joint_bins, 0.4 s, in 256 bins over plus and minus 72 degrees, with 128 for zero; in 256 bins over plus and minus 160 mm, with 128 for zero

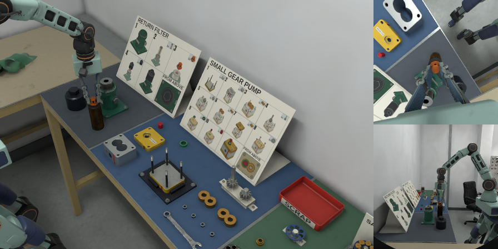R joints 39 27 43 113 -23 49 -50, 467 -29 148, 0 1 -100, -91 42 1, 22. Torso joints 397. Base. Camera -114 -1197 1080, 51 56 -65, 74 -67 0

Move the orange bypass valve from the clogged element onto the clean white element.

121 129 129 112 131 143 129 0 128 128 128 128
